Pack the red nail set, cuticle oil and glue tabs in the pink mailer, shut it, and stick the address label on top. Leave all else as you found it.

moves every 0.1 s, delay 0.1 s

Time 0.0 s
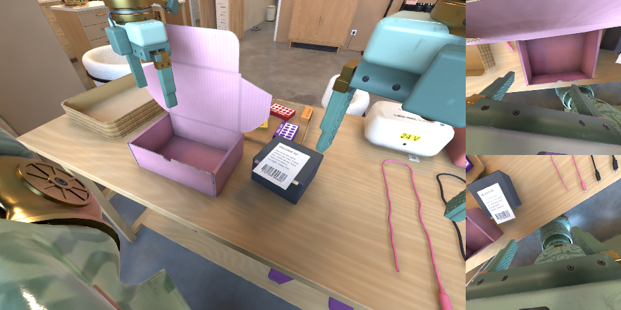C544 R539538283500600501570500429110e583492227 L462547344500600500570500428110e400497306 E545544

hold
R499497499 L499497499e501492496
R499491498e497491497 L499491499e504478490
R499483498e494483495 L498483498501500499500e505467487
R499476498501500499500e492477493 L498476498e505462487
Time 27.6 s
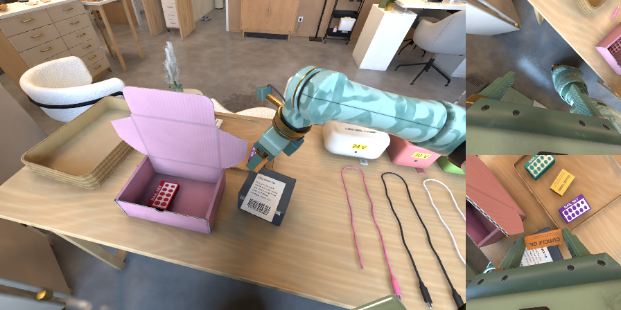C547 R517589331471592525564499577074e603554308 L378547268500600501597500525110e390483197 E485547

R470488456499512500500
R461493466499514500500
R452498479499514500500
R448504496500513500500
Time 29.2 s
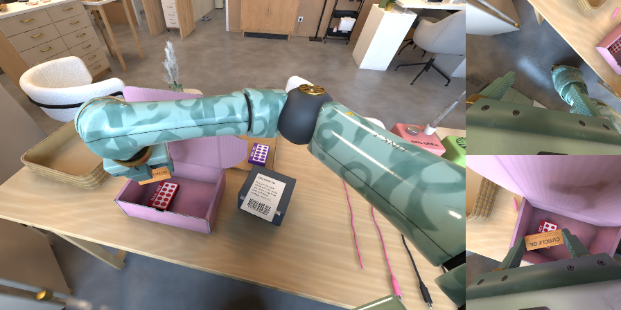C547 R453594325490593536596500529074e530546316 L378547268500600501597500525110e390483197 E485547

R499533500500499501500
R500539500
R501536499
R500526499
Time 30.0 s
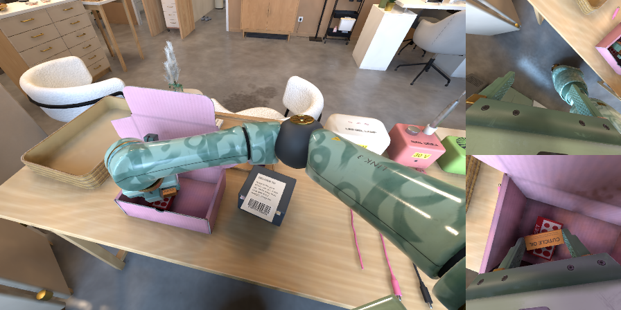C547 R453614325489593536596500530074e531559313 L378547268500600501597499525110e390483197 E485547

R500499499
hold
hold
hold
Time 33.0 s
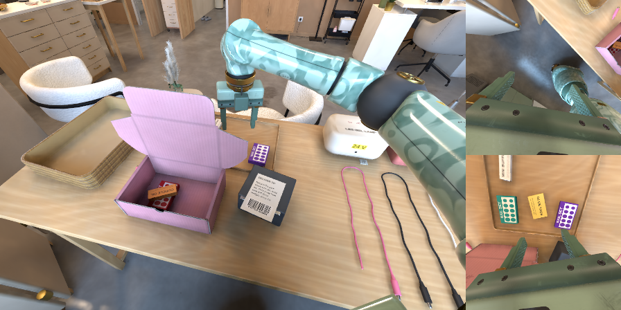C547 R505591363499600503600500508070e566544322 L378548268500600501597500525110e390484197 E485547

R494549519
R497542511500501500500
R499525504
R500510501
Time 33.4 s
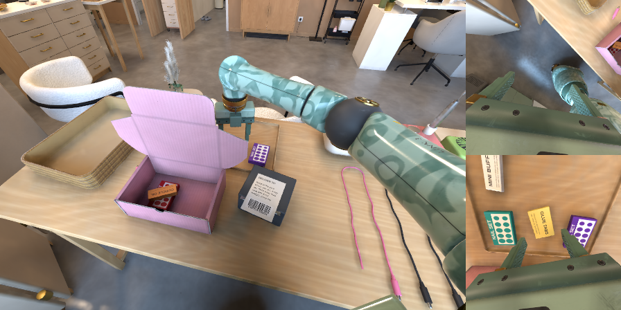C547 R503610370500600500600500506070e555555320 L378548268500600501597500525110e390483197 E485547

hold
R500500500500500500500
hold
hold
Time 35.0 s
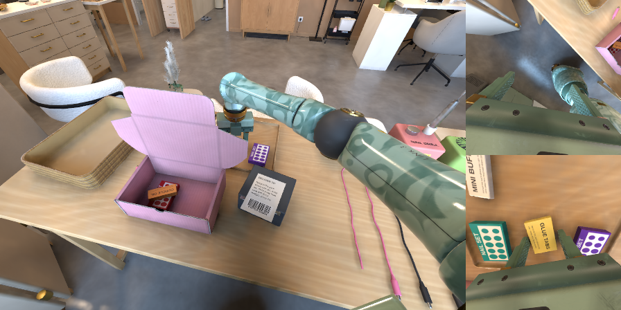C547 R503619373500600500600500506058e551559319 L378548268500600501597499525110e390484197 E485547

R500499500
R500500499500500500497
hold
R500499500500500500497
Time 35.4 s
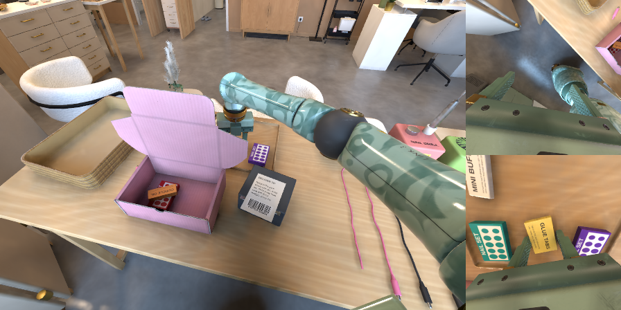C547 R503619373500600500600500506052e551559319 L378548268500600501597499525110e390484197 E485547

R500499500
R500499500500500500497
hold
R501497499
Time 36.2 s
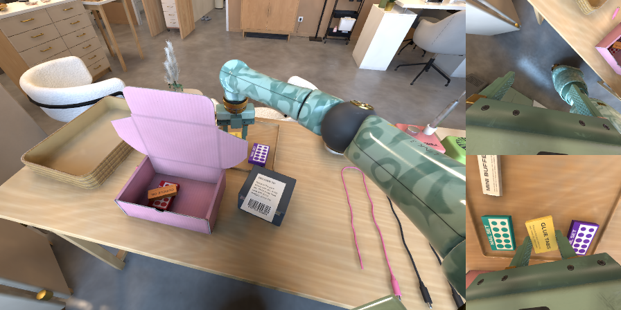C547 R503609371500600500600500506047e554556320 L378548268500600501597499525110e390484197 E485547

R508447474500503500500
R508448471499504500500
R508449470499504500500
R508449470499504500500
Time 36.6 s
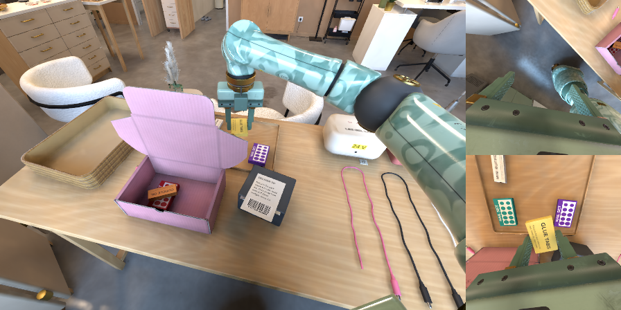C547 R506586360499600501600501501047e566545322 L378548268500600501597499525110e390484197 E485547

R508449470499504499500
R508450468499504499500
R504456462499504500500
R500464454498504500500
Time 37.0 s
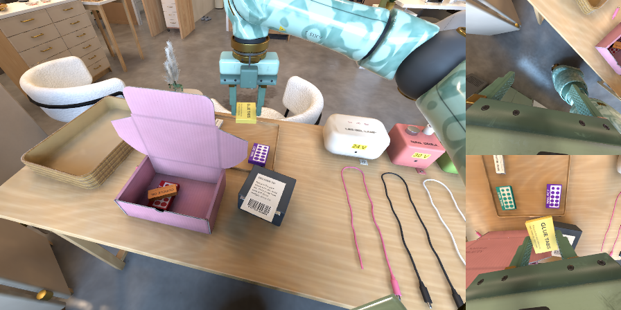C547 R509565347500600501600500495047e574529320 L378548268500600501597499525110e390484197 E485547

R493479448498504500500
R486495446499504500500e499487497
R477513454499504500500
R469527465499504500500
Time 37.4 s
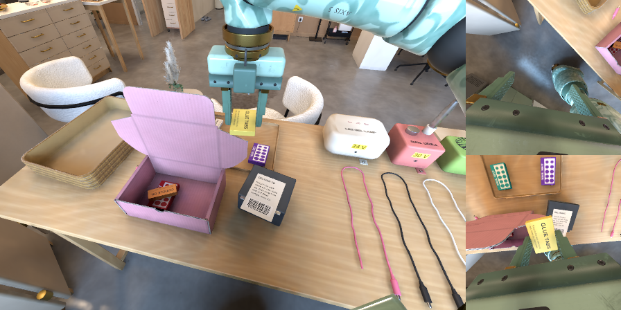C547 R505559325500600501599500489047e576518318 L378548268500600501597499525110e390484197 E485547

R464537479499504500500
R462542490499504500500e464528509
R461545494499504500500
R461545495500504501500
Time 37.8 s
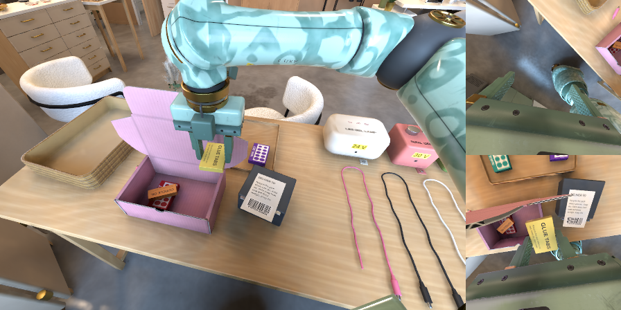C547 R490575317501600500599499483047e563525321 L378547268500600501597500525110e390483197 E485547

R461545496500504501500
R464542496500503501500
R477526497
R492509499
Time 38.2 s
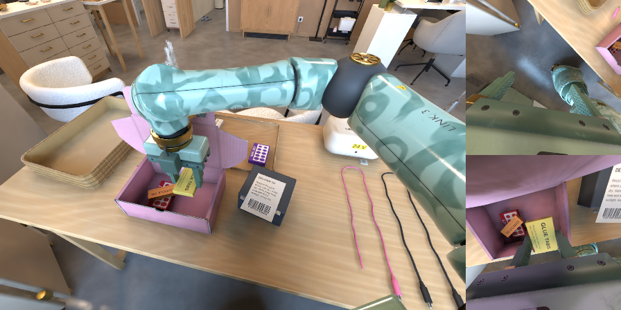C547 R474593315501600499598499478047e547537321 L378547268500600501597500525110e390483197 E485547

hold
hold
R500519499e502517500
R501539499e501531498
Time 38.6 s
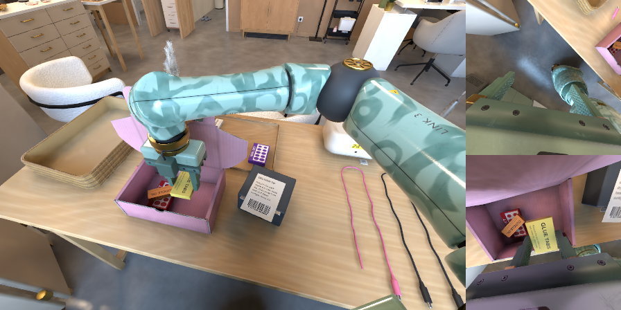C547 R473595316500600500598500478047e545539321 L378547268500600501597500525110e390483197 E485547

R502548499e501536497
R501546499e501533495
R501537498
R500523499
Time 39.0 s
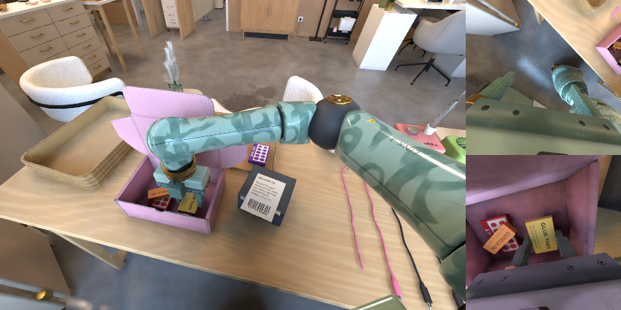C547 R474615315500600499598499478047e545553319 L378547268500600501597500525110e390484197 E485547

R500510499
R500502500501500500513
hold
R500498500
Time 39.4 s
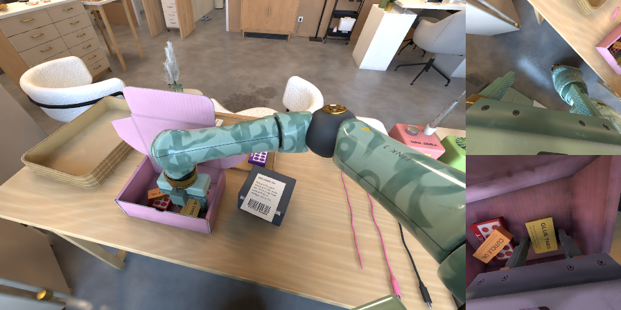C547 R474620315500600500598500478060e545557318 L378548268500600501597499525110e390484197 E485547

hold
hold
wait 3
R501474499
R500449500
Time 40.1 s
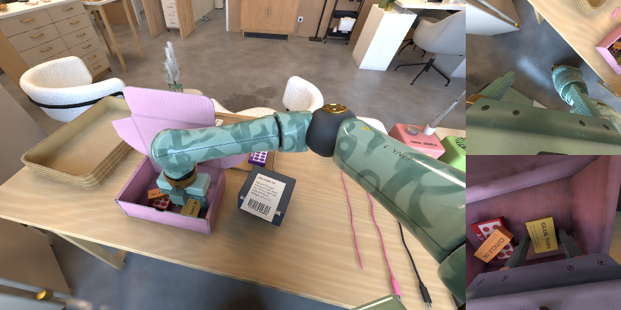C547 R474619316500600500598500478060e545557318 L378548268500600501597499525110e390484197 E485547

R500439500
R500444500499500500500
R501465500e500479501
hold
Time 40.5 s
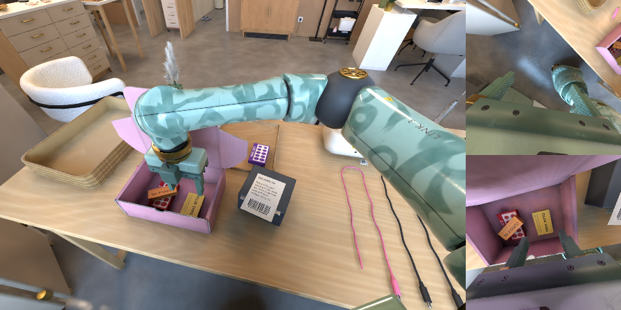C547 R474596316500600500598500478060e546540321 L378548268500600501597499525110e390484197 E485547

hold
hold
R500499499
L500500497
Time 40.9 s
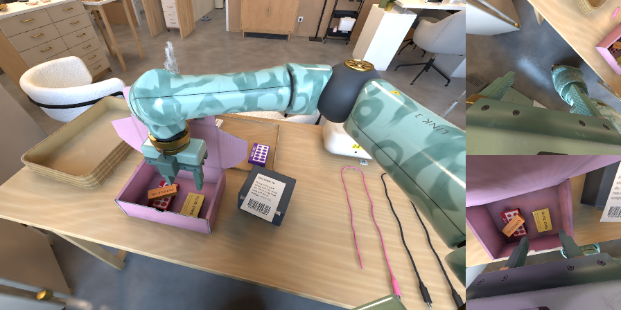C547 R474593315500600500598500478060e546539321 L378548268500600501597499525110e390484197 E485547

L498503493500501499500
L496508487500501498500e493512487
L495513481500502497500e489519482
L496517477499504496500e487524478
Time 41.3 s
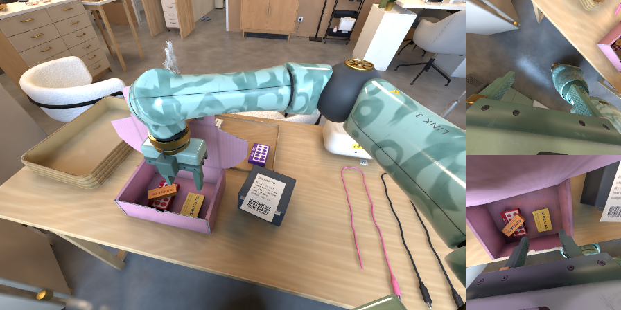C547 R474593315500600500598500478060e546539321 L377550264502600501597497524110e388486194 E485547

L498522476499507495500e485530478
L502528478499510494500e483537479
L507532482500513494500e482542483
L513534488500516495500e481546489
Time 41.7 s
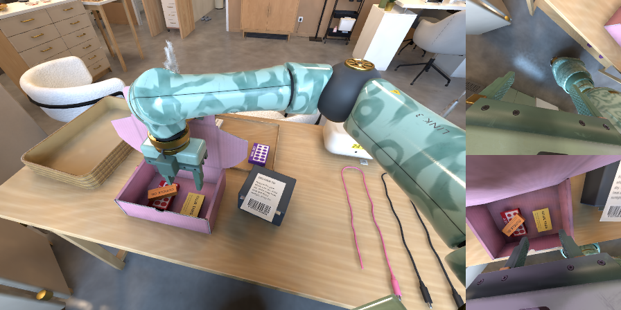C547 R474593315500600500598500478060e546539321 L377561255511599500599489512110e382499184 E485547

L519534495500519496500e480548497
L522531503501522497500e481547506
L524527509502525499500e483542514
L524521513502526502500e484539521
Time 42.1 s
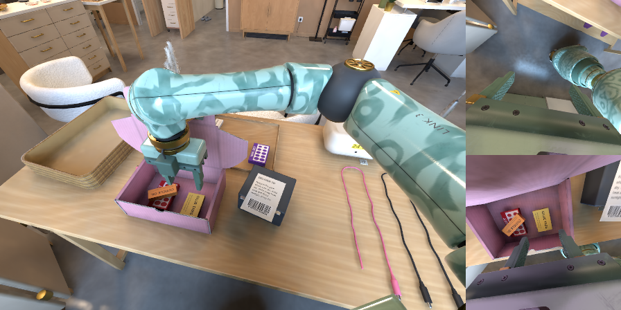C547 R474593315500600500598500478060e546539321 L385575254516599497597484481110e374520182 E485547

L524515515503525504500e487531525
L522511517503524505500e488524526
L519507516503522505500e492517527
L515503514503519506500e494512524
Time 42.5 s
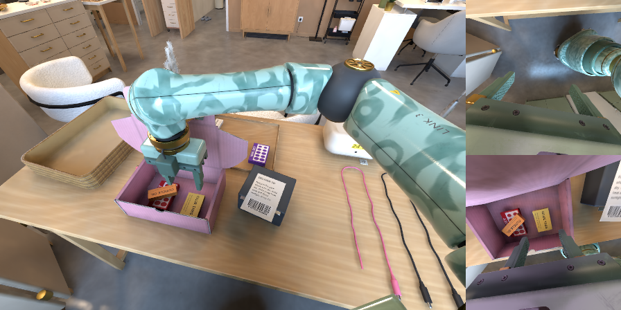C547 R474593315500600500598500478060e546539321 L395582261508600497583492445110e368534193 E485547

L512501511503515506500e496508520
L509500508502510504500
L504499504501506502500
L501500501
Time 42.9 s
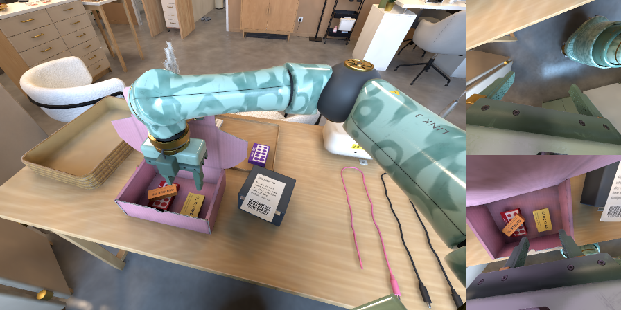C547 R474593315500600500598500478060e546539321 L399583265500600500571500430110e366538202 E485547

hold
hold
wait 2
R500499500 L501498500
R500494500e500482498 L501494499e500496499
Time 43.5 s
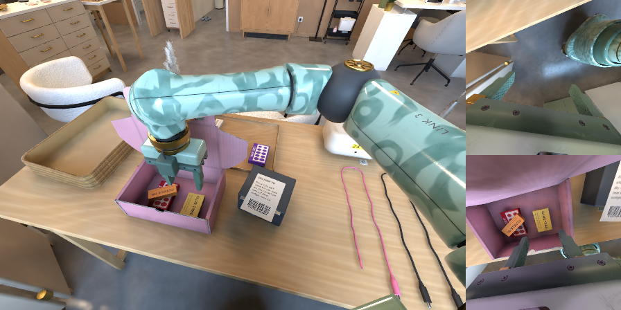C547 R474593315500600500598500478060e546539321 L399583265500600500570500429110e366539202 E485547

R500486499501500500500e500463495 L500487499501500500500e501490498
R501478498e499455492 L500479498e501486499
R501474498e499455491 L501474498e501485501
R500478500e499466492 L501478500e501486501
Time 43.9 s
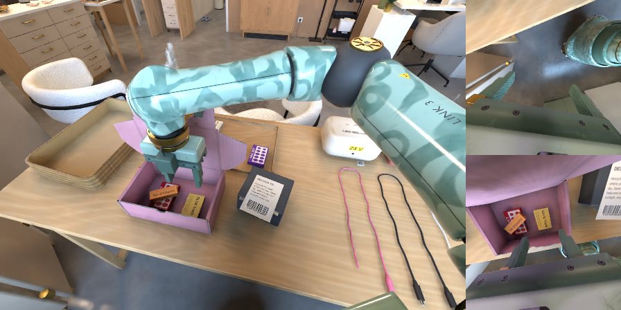C547 R473592317500600501598500478060e545531321 L399581267500600501570500429110e365539204 E485547

R500482500e499474493 L500483501e501487501
R500483500e500476493 L500484500e501486500
R501482500e499474493 L501481499e501484501
R501483500e499476493 L501482499e501485501
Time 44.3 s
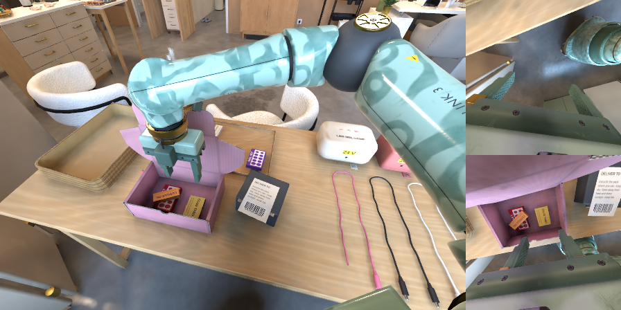C547 R472591320500600501598500478060e544525320 L398581270500600500570500429110e365541207 E485547

R500485500e499477494 L500484500e502486501
R500489500e498480494 L500489501e501485499
R500496500e498487496
L500500500
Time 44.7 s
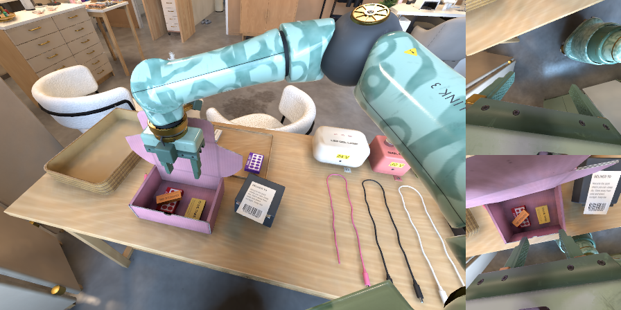C547 R472593323500600500598500478060e542523320 L397582273500600500570500429110e365543210 E485547

L500500500499500500500
L500499500
hold
hold
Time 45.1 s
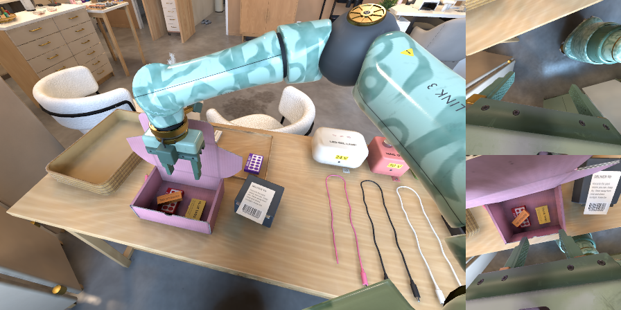C547 R472594323500600500598500478060e542523320 L397583273500600500570500429110e365543211 E485547

B499504497
B497509492
B496514487
B495519483
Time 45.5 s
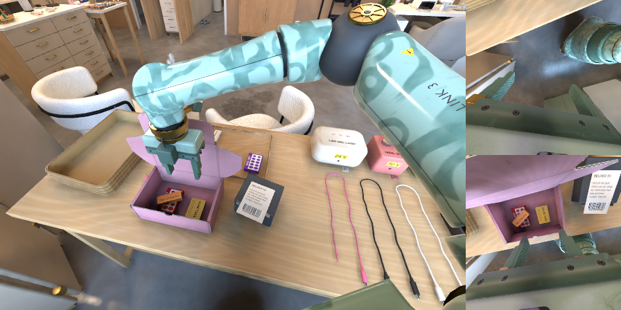C547 R471594323500600500598500478060e541523320 L397583273500600500570500429110e364543210 E485547

B493525479
B492529474
B491533471
B490537467
